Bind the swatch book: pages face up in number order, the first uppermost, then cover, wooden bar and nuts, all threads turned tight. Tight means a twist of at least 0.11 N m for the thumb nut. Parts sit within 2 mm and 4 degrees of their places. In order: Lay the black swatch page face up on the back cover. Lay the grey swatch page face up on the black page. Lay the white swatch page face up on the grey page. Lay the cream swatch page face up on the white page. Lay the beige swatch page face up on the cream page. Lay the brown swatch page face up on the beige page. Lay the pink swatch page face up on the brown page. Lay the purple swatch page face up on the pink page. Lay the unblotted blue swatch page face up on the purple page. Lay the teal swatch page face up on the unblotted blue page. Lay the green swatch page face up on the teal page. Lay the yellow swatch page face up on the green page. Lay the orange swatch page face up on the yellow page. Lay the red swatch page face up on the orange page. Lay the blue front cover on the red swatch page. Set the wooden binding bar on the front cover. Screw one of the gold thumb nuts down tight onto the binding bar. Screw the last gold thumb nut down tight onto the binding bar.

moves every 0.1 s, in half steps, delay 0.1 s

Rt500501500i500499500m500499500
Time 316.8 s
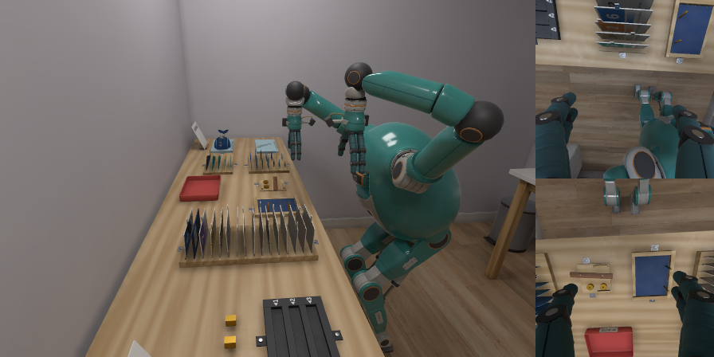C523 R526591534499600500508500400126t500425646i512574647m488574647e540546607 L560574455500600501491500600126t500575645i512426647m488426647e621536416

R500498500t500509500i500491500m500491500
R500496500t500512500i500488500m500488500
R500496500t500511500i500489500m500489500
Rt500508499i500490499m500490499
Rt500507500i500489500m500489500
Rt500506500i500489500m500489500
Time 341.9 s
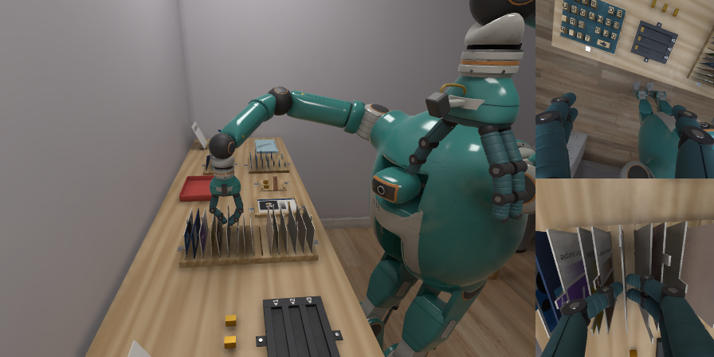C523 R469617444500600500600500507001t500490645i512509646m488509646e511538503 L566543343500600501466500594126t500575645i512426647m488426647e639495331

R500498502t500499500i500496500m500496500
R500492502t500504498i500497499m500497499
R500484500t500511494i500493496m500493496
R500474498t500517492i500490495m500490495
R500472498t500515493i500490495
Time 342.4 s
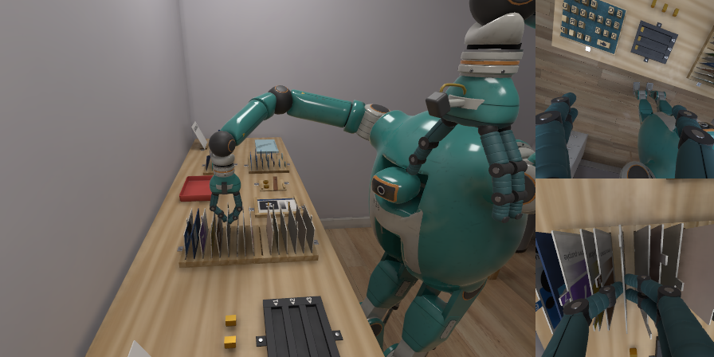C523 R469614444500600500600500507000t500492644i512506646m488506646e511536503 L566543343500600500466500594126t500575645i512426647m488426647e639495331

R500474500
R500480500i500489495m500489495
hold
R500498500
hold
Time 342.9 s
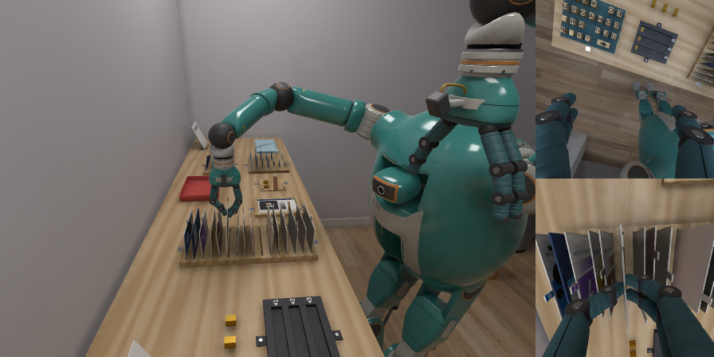C523 R469610444500600500600500507000t500493644i512506646m488507646e511535503 L566543343500600501466500594126t500575645i512426647m488426647e639495331

hold
R499460506
R497420516
R495402538
R496410560500502498500
R500432573494510489500
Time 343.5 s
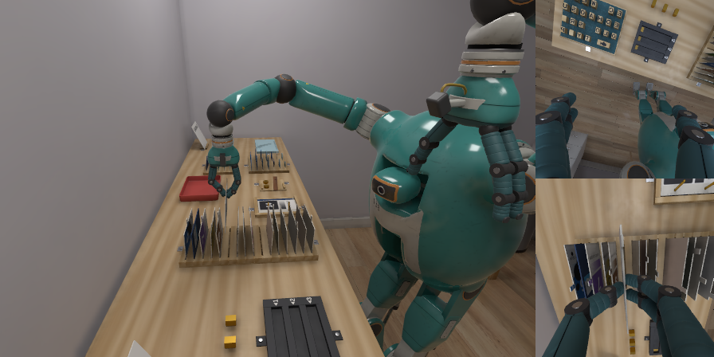C523 R468591452500600500600500506000t500493644i512506646m488507646e515527510 L566543343500600501466500594126t500575645i512426647m488426647e639495331

R505458578485522481500
R512480574479530473500e524504566
R521490567475534471500
R531496567475536471500
R537504573476536469500
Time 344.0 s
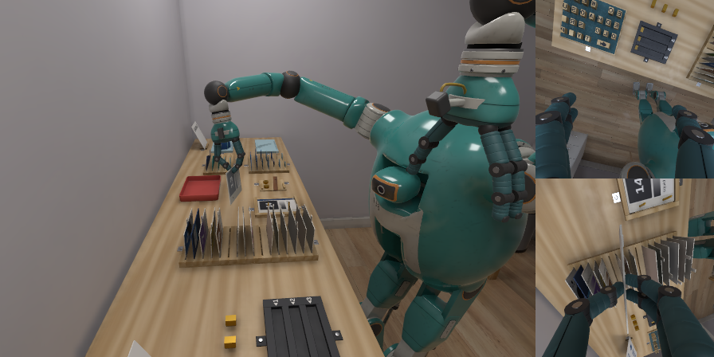C523 R473584472520595477595475482000t500493644i512506646m488507646e522528529 L566543343500600501466499594126t500575645i512426647m488426647e639495331

R541508573476534469500
R546514574476534469500
R550518575473536470500
R552522578473536470500
R552526576476534469500
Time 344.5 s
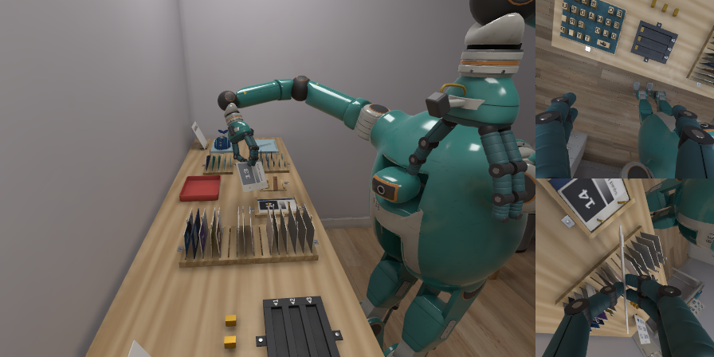C523 R486588492532577445573443463000t500493644i512506646m488507646e537534550 L566543343500600501466499594126t500575645i512426647m488426647e639495331

R553530574476534469500
R551536571474536468500
R550540569473536470500
R546544564475534471500
R541548559476534469500
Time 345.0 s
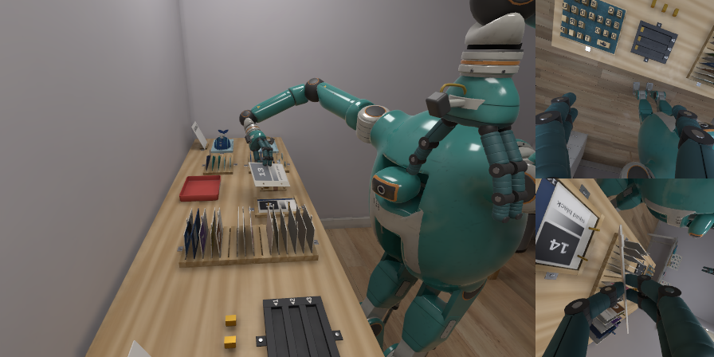C523 R500598511528551419540417461000t500493644i512506646m488507646e552536561 L566543343500600501466499594126t500575645i512426647m488426647e639495331

R537554552474534468500
R531558547473536470500
R523562537477534473500
R517564530480528476500
R509562518489518486500e467544489
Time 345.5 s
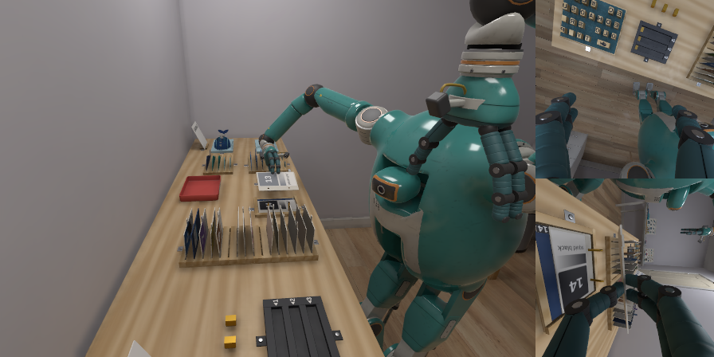C523 R508614523511525404505403475000t500493644i512506646m488507646e549544562 L566543343500600501466500594126t500575645i512426647m488426647e639495331

R502554509e470538488
R500530502e479524492
R500510500500500500500
hold
R500500500
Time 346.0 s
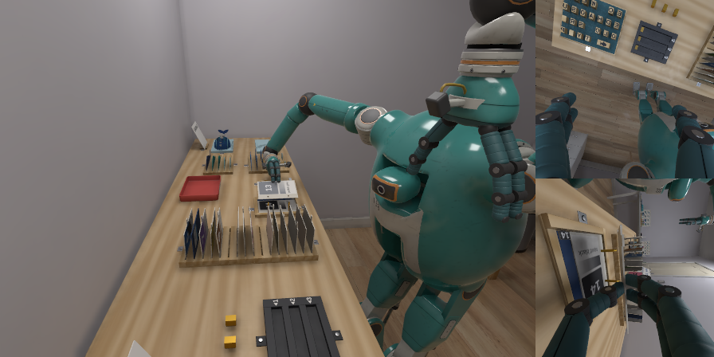C523 R508622524508523403502403477000t500493644i512506646m488507646e545550560 L566543343500600501466500594126t500575645i512426647m488426647e639495331

R500500498
R501502486
R501506474
R501506476
R501506484
R502508492
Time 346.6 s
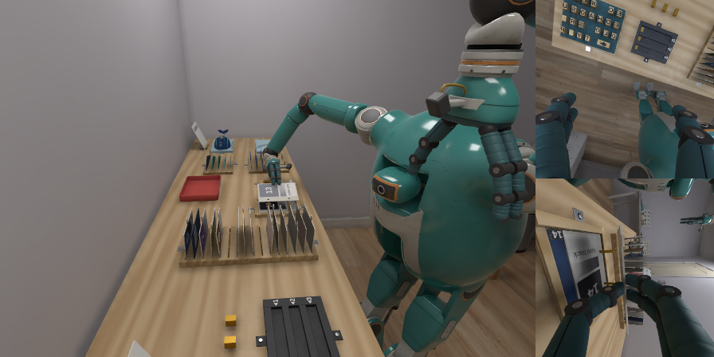C523 R509623519508523403502403477000t500493644i512506646m488507646e545549560 L566543343500600501466500594126t500575645i512426647m488426647e639495331

R500510498
R500512500
R500514500
R500522500
R500528502
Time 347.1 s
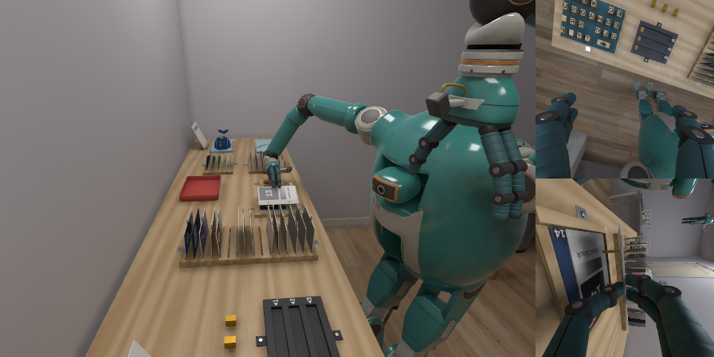C523 R509626519508523403502403477000t500493644i512506646m488507646e543552559 L566543343500600501466500594126t500575645i512426647m488426647e639495331

R500530502
R500528500
R500518500
hold
hold
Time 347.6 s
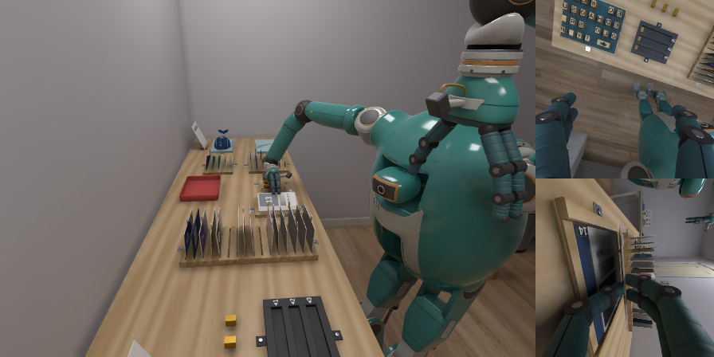C523 R509633519508523403502403477000t500493644i512506646m488507646e541557558 L566543343500600501466500594126t500575645i512426647m488426647e639495331

hold
Rt500506497i500494497m500494497
R500498502t500501500i500499500m500499500
R500496510t500499500i500502500m500502500
R500494520t500498500i500503500m500503500
R498488528t500497499i500504499m500504499
R497480528502498500500t500501500i500499500m500499500
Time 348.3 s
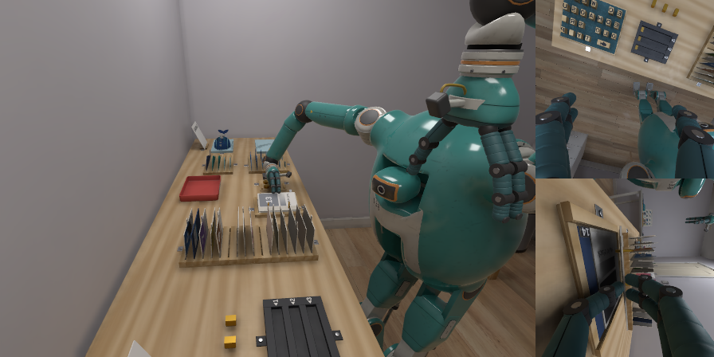C523 R509632522508523403502403477001t500490645i512509646m488509646e542557558 L566543343500600501466500594126t500575645i512426647m488426647e639495331

R497462514510486512500t500499500i500502500m500502500
R497446493520472524500t500499501
R496444477525466529500t500497500
R497454465525464529500i500502500
R497462455525462529500t500498500
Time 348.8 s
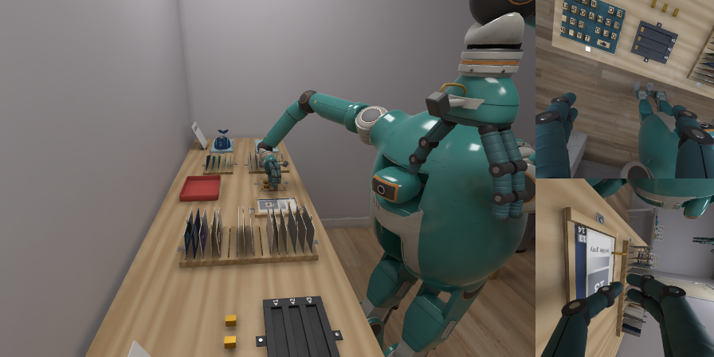C523 R508620522522540411525410465006t500488645i512511646m488511646e547543560 L566543343500600500466500594126t500575645i512426647m488426647e639495331

R496466448526462532500m500501501
R496468440526462532500
R497470434527464530500
R498474430527464530500
R496478426526464532500
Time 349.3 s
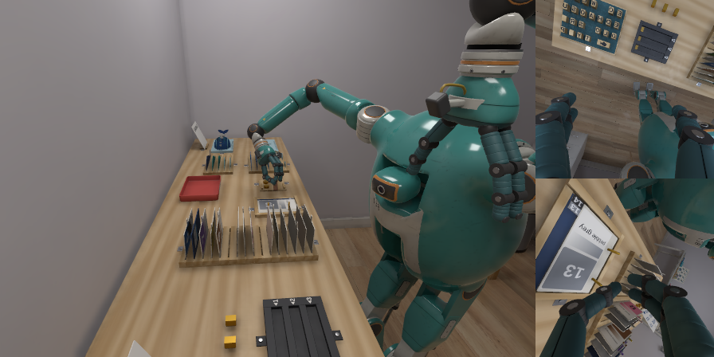C523 R507612506533568435562432460008t500487645i512512646m488512647e551535561 L566543343500600500466500594126t500575645i512426647m488426647e639495331

R497482422526464532500
R498484420526464532500
R498486418526462532500e454486462
R498490418527462530500e447482451
R499492420527464530500e442482444
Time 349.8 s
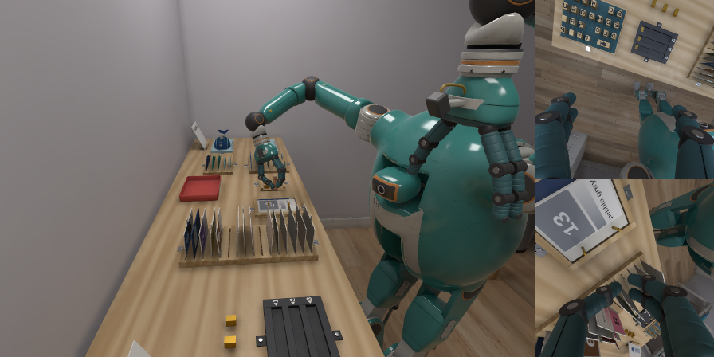C523 R506607484526590466590464474008t500487645i512512646m488512647e540532552 L566543343500600500466500594126t500575645i512426647m488426647e639495331

R501498423527464530500e441484439
R499496424524464531500e442482431
R502502427523466529500e443482419
R504508427520474524500
R503510431513482517500
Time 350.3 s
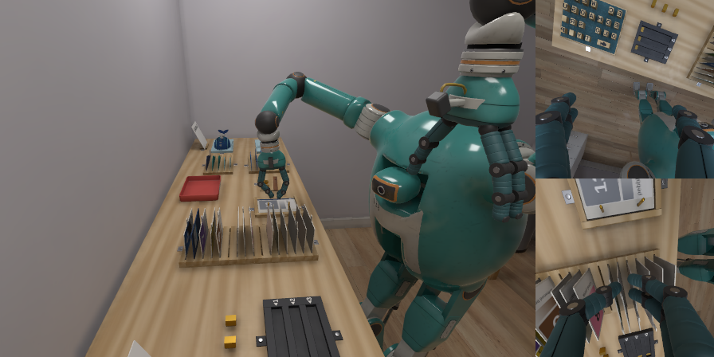C523 R506607463506600495600494501008t500487645i512512646m488512647e524527532 L566543343500600500466500594126t500575645i512426647m488426647e639495331

R502508458507490507500
hold
hold
hold
hold
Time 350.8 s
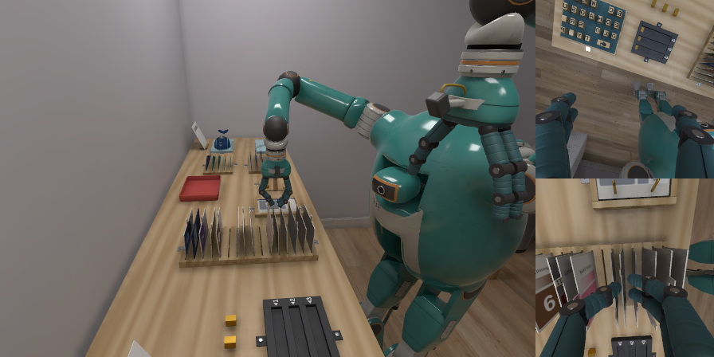C523 R506608455500600500600500507008t500487645i512512646m488512647e521527525 L566543343500600500466500594126t500575645i512426647m488426647e639495331

hold
R498518500
R498532498500498500500
R502530490
R501518484
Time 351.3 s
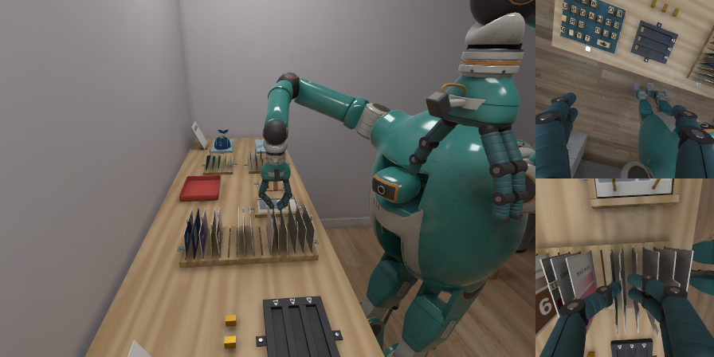C523 R506612455500600500600500508008t500487645i512512646m488512647e519530524 L566543343500600501466500594126t500575645i512426647m488426647e639495331

R500514482
R498514481
R497514485
R496514491
R496510497
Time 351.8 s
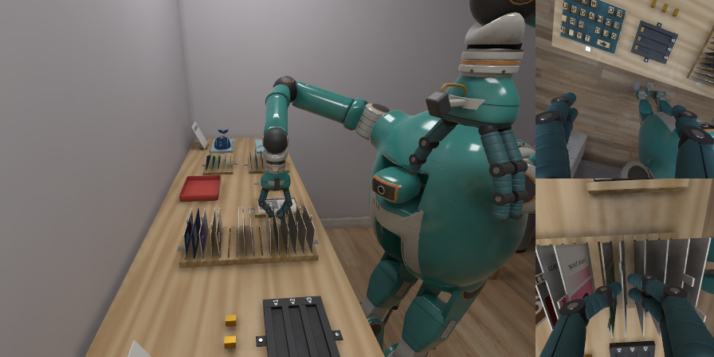C523 R505616450500600500600500508008t500487645i512512646m488512647e516532519 L566543343500600501466500594126t500575645i512426647m488426647e639495331

hold
hold
Rt500503501i500497501m500495500
Rt500504501i500496501m500494500
Rt500504500i500496500
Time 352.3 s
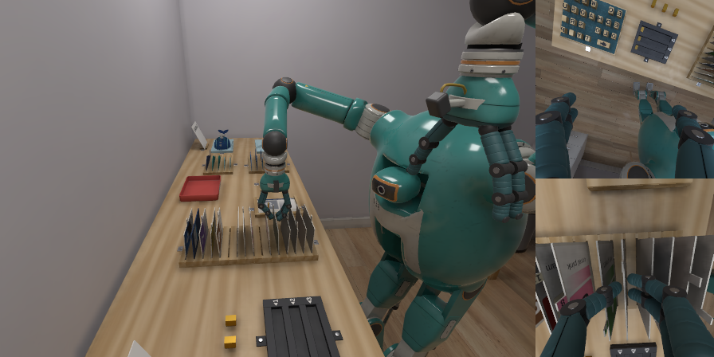C523 R505617450500600500600500508004t500489646i512510647m488509647e516532519 L566543343500600501466500594126t500575645i512426647m488426647e639495331

Rt500506500i500494500m500495500
R500498500t500504498i500497498m500496498
R500494500t500509495i500493497m500492496
R500490500t500515492i500489495m500488494
R500480500t500515492i500489495m500488494
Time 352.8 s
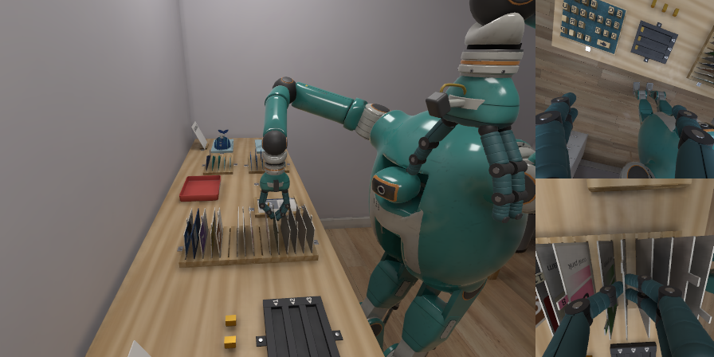C523 R505616450500600500600500508000t500492645i512507646m488506647e517531519 L566543343500600501466500594126t500575645i512426647m488426647e639495331

R500472500m500487494
R500470500e507480504
R500476500
R500486500
hold
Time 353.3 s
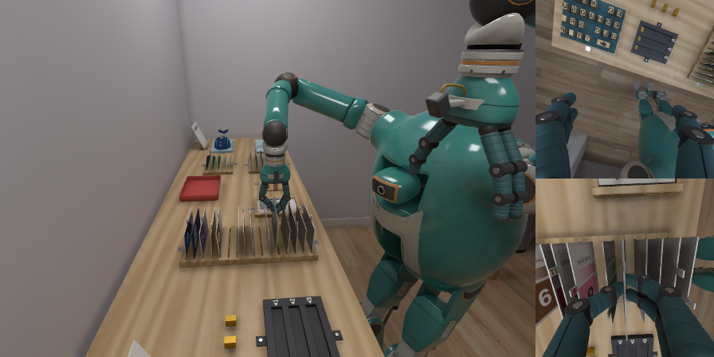C523 R505610450500600500600500508000t500493645i512506646m488506646e518528520 L566543343500600501466500594126t500575645i512426647m488426647e639495331

hold
hold
R497460504500500502500
R497420514
R497402538
R496410560498502498500
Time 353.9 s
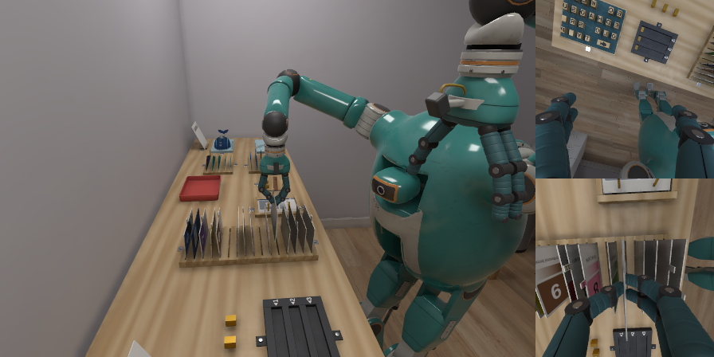C523 R505598453499600500600501508000t500493645i512506646m488506646e523523526 L566543343500600501466500594126t500575645i512426647m488426647e639495331

R496434573492512488500
R495460575483524480500
R499480569479530473500
R502492564475534471500
R504500562476536469500
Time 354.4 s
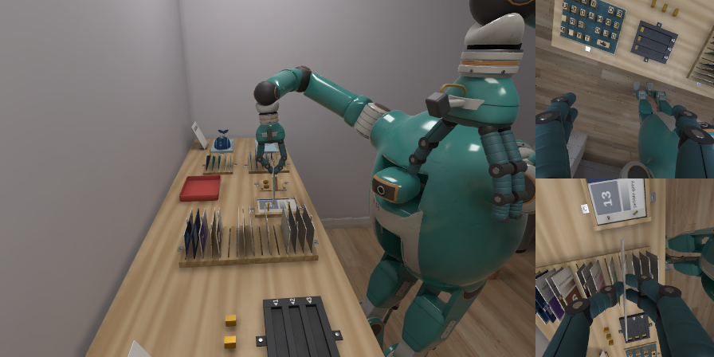C523 R504585472514598485598484491000t500493645i512506646m488506646e537526547 L566543343500600501466500594126t500575645i512426647m488426647e639495331

R506504564476534469500
R507508567475534471500
R507514569475536471500
R509520569476536469500
R509522567474534468500
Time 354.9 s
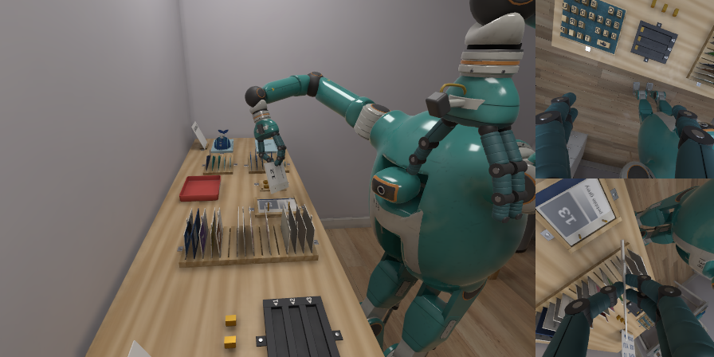C523 R506587490530584454582452467000t500493645i512506646m488506646e552531560 L566543343500600501466499594126t500575645i512426647m488426647e639495331

R511526567473534470500
R511532567475536471500
R510538563476536469500
R510542561476534469500
R509546557473534470500
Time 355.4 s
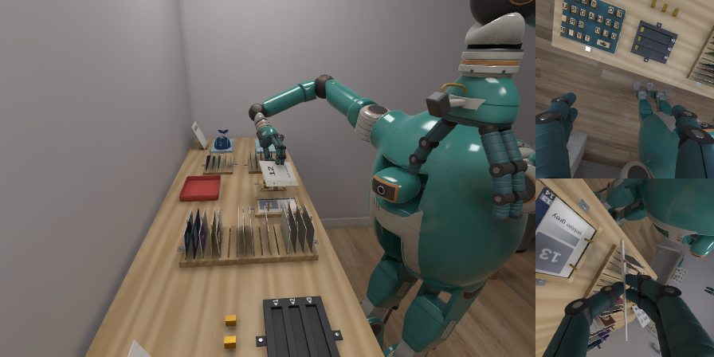C523 R509595508531559425550423460000t500493645i512506646m488506646e560533564 L566543343500600501466500594126t500575645i512426647m488426647e639495331

R508548551473536470500
R509554547476536469500
R506558542476534469500
R504562533477532473500
R503566527480530478500
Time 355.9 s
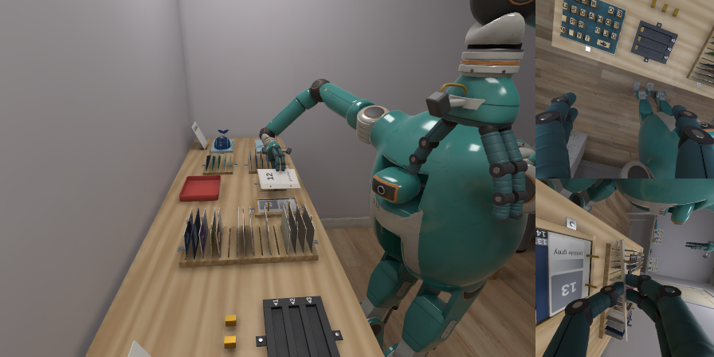C523 R512610521516531406514405471000t500493645i512506646m488506646e553540563 L566543343500600501466500594126t500575645i512426647m488426647e639495331

R503562517489518486500e465550491 Le500500500
R500552508495508495500
R500530502
R500510500
hold
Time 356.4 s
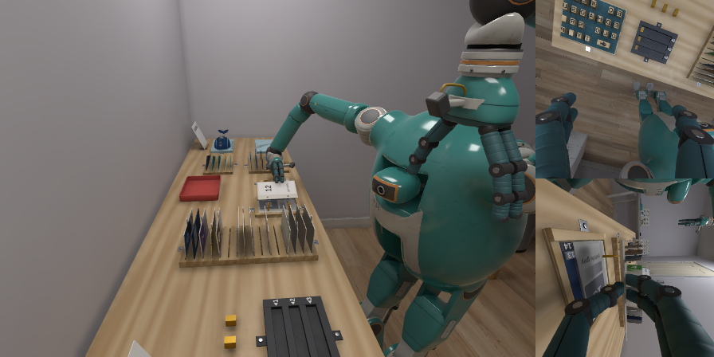C523 R512623524507522403503402478000t500493645i512506646m488506646e546549561 L566543343500600501466500594126t500575645i512426647m488426647e639495331

hold
R501500486500498502500
R503502472499496504500
R503502474500496502500
R501504486
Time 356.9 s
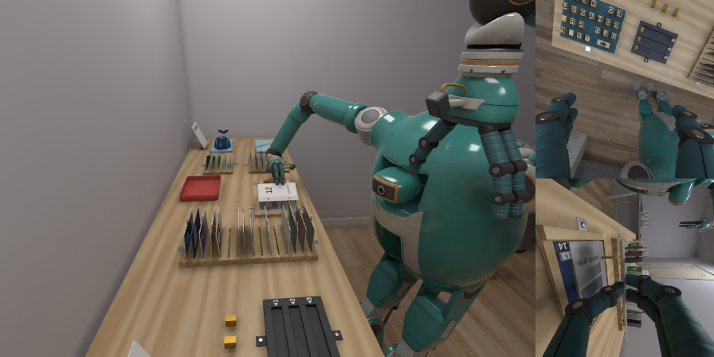C523 R512623520509522403505403478000t500493645i512506646m488506646e546548561 L566543343500600501466500594126t500575645i512426647m488426647e639495331

R501508494
R500512498
R500512500
R500514500
R500520500
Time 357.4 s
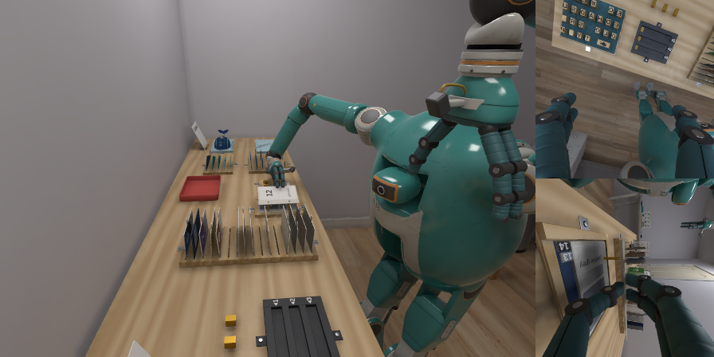C523 R512626519509522403505403478000t500493645i512506646m488506646e545550560 L566543343500600501466500594126t500575645i512426647m488426647e639495331

R500528500
R500532500
R500530500
R500516500t500514494i500488495
hold
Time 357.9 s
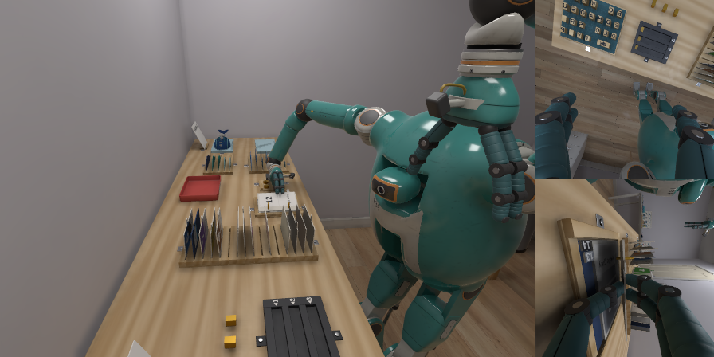C523 R512633519509522403505402478000t500493645i512507646m488506646e542556558 L566543343500600501466500594126t500575645i512426647m488426647e639495331

R500502500
hold
Rt500510495i500491496m500490496
R500500500t500503499i500497499m500497499
R500498502t500499500i500501500m500501500
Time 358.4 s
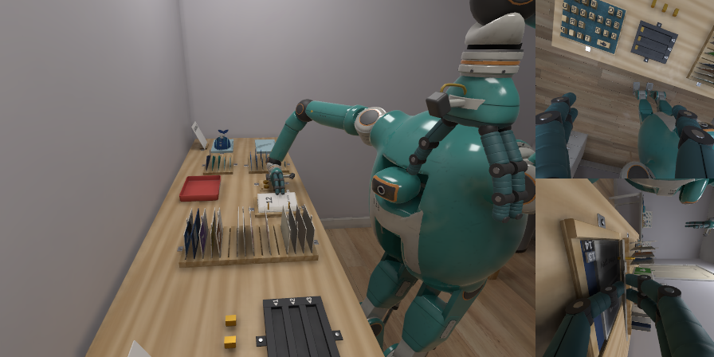C523 R512633519509522403505403478000t500492645i512507647m488507647e542556558 L566543343500600501466500594126t500575645i512426647m488426647e639495331

R500496510t500498500i500502500m500502500
R498494520t500497499i500503499m500503499
R498488528t500496499i500504499m500504499
R497480528502498502500t500497500i500503500
R494460511510488512500
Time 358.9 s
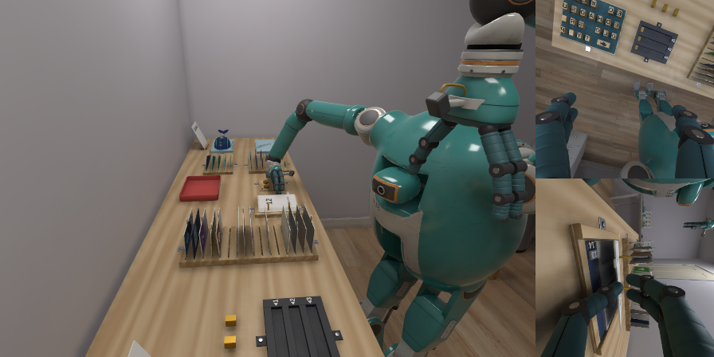C523 R512630525509523403505403477006t500488645i512511646m488511646e543555559 L566543343500600500466500594126t500575645i512426647m488426647e639495331

R488440489516476522500
R483440470521468527500
R482452458525466527500
R478458447525466527500
R474462438525466527500
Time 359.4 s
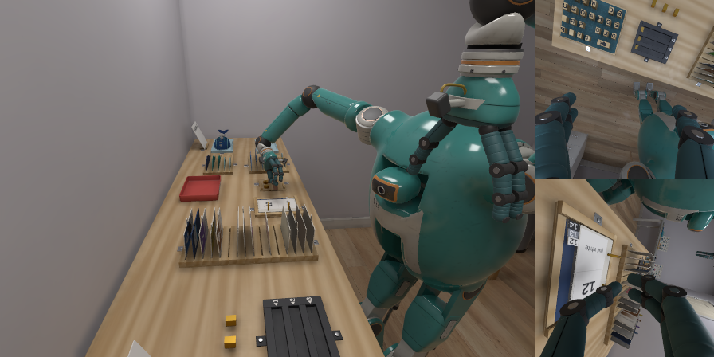C523 R508616516527546415536414464008t500487645i512512647m488512646e549541561 L566543343500600500466500594126t500575645i512426647m488426647e639495331

R471466429525466529500
R471468421523468529500
R468472414523468529500
R467476410525468529500e458486465
R466480406525468527500e446482455 Le500500500
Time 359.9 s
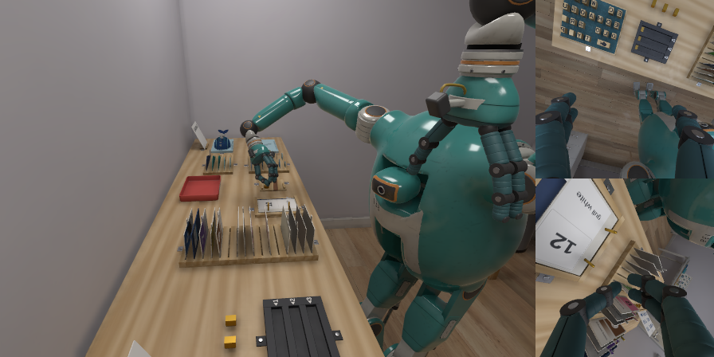C523 R499608494533572439568437463008t500487645i512512647m488512646e543536556 L566543343500600500466500594126t500575645i512426647m488426647e639495331

R467482402525466527500
R469490400525466527500
R467484400522468531500
R470492402525468529500
R472496405525468529500
